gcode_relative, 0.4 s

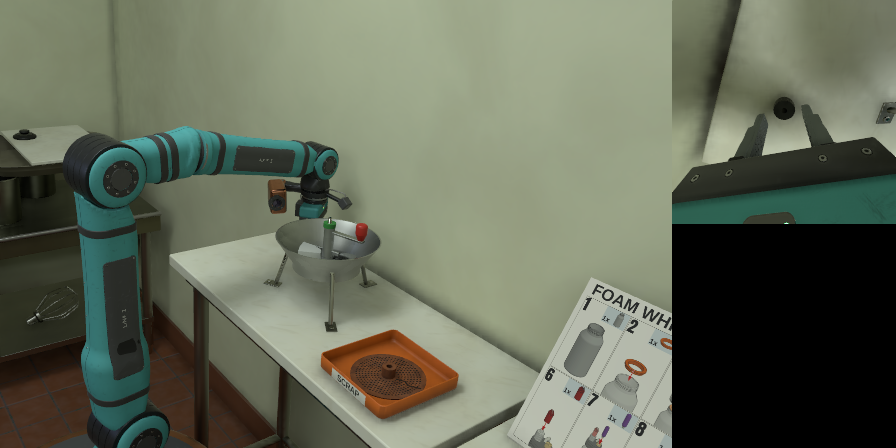R 527 244 43, 0 0 -100, -50 -86 0, 48. Camera 67 -1234 725, 31 88 -37, 95 -30 7

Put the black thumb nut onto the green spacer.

G91 G1 X-0.2 Y0.2 Z-25.1 A0.0 B0.1 C0.5 S48.5
